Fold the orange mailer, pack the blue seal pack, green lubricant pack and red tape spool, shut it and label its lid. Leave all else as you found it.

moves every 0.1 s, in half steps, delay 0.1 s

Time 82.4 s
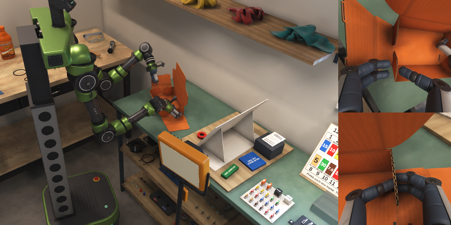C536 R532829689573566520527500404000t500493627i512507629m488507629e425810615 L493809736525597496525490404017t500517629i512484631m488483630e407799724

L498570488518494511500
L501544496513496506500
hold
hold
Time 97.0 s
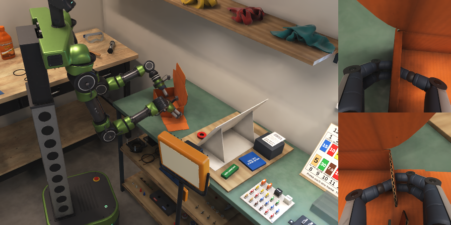C536 R531829688566570526536500407000t500493628i512507631m488508630e428809615 L513829741554583515526501403005t500511627i512489629m488489628e400804719

R499502498t500505497 L508506499513496468500t500501501i500504498
L508510499509498476500i500503498m500503499
Rt500505498i500495497m500495498 L506518498507498483500
L503526497t500496498i500503500m500503501
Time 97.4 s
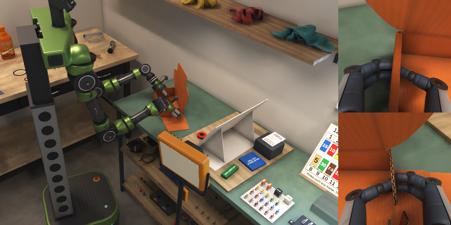C536 R531829688567569526536500407000t500492628i512508631m488508630e427809615 L514828741563575520528502404006t500513628i512489629m488489628e396806717

L501530497i500502500
Rt500505497i500496497m500496498 L503530497507498489500
L504528499508496485500t500496498
Li500503499
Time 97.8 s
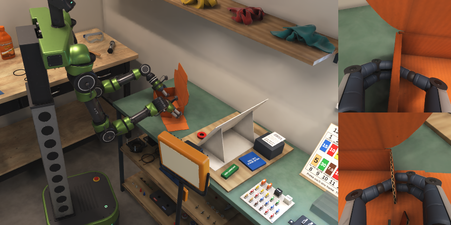C536 R531828688568569526536500407000t500492629i512508631m488508630e427809615 L514828741564574521528503404005t500512628i512489629m488489629e396806717

hold
L503520497506500485500
L503514497504502486500
L503512497
hold
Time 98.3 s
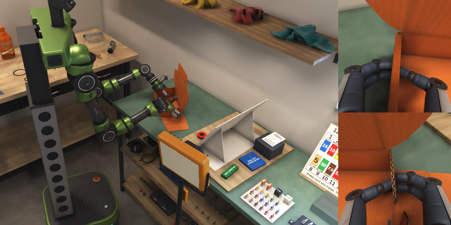C536 R531829688568569526536500407000t500493628i512508631m488508630e427810615 L514828741564574520527502404005t500512628i512489629m488489630e395806717

hold
hold
L503520497
L503526497505500488500i500503499
L503530497506498487500
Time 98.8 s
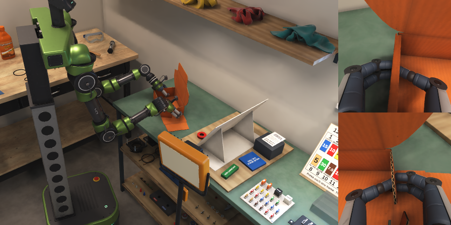C536 R531828688568569526536500407000t500493628i512508631m488508630e427810615 L514828741565573520527502404005t500511628i512489630m488489630e395806717

L503534497508496487500t500497499
L503536497506498485500
L503536497503502482500i500502499m500502499
L503536497503500484500
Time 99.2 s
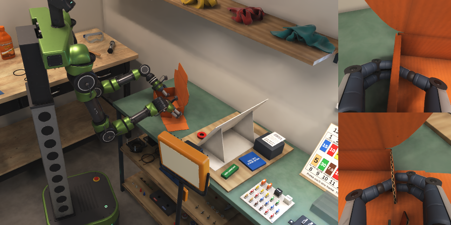C536 R531828688568568526536500407000t500492628i512508631m488508630e427809615 L514828741565573521528503404005t500512628i512489630m488489630e395806717

L503536497510496484500
hold
L503536497510496484500
hold
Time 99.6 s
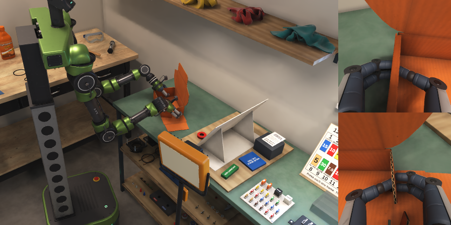C536 R531828688568568526536500407000t500493628i512508631m488508630e427809615 L514828741565573522528504404005t500511628i512489630m488489630e395806717

hold
hold
Lt500499500i500502500m500502500
Lt500501500i500501500m500501500
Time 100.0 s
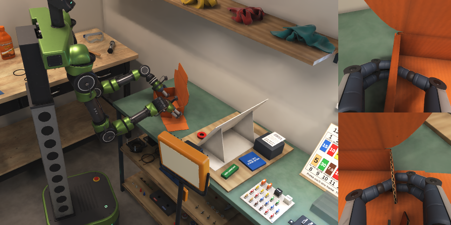C536 R531828688568568526536501407000t500492628i512508631m488508630e427810615 L515828741565572524530505405005t500510628i512488630m488488630e394807716

Lt500503501i500499500m500499500
Lt500503500
Lt500502500
hold
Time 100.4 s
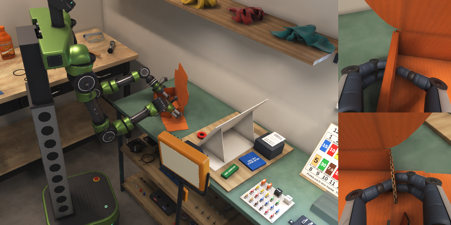C536 R531828688568568526536500407000t500493628i512508631m488508630e427810615 L515830740566570527532507405012t500513628i512484631m488484631e393807715

Rm500496500 Li500503499m500503499
Lm500504498
Li500504498
Lm500505498
Li500505498
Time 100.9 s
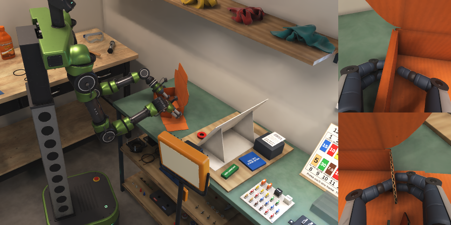C536 R531828688568568526536500407000t500493628i512508631m488508631e427810615 L515830741566569528532507406012t500513628i512485630m488485630e393807715

Lm500505498
Li500505498m500506498
L497516505499506485500i500505498
L497512505502506480500t500497501i500502499m500502499
L497512503502506480500i500500501m500501500
L497512503t500496501m500499500
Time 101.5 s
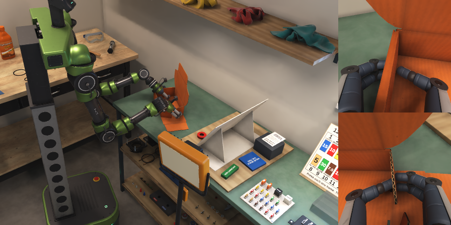C536 R531829688568569526536501407000t500493628i512508631m488508631e427810615 L516830741569566530533508406010t500511629i512485631m488485630e391808714

Lt500495500
Lt500495500i500500499
Ri500496498m500496498 Lt500500499i500502498m500502499
Lt500499498i500504498m500504499
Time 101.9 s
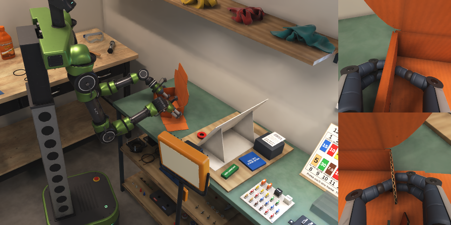C536 R531829688568569526536501407000t500493628i512508631m488508631e427810615 L516829741570566529533507406007t500508630i512484631m488484631e391808714

L495514504499504490500t500497497i500506498m500505498
L495514504498504492500t500496497m500505498
L495508504492508502500
L495500504486512515500m500505498
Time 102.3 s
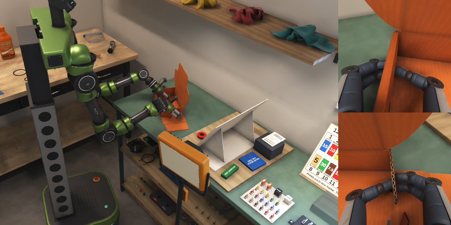C536 R531829688568569526536500407000t500493628i512508631m488508631e427810615 L516830741569567529533507406006t500507628i512485631m488485631e391808714

L496496506478516524500
L497490505473518526500t500498499i500506497
L495490504476516518500
L494494502483514506500m500507496
